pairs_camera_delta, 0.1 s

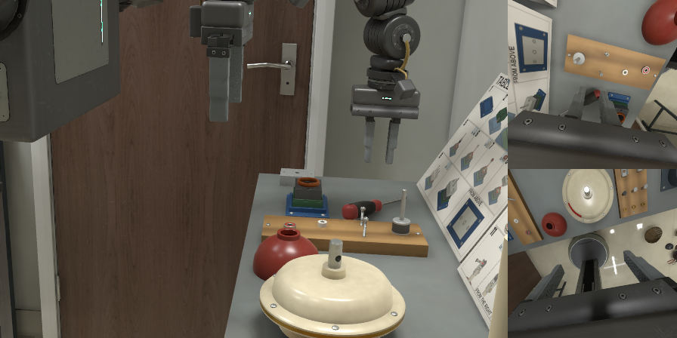R -33 -83 800, -4 96 29, -11 28 -95, 110. L 219 -23 1143, -4 96 29, -100 -6 5, 26. Base. Camera 444, 4 -96 -29

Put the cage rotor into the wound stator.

R: position x=+0 y=+0 z=+0 | L: position x=+28 y=+16 z=-28 rotation rx=-0.1 ry=+0.1 rz=-0.3 | base forward=+0 left=+0 turn_left=+0.0
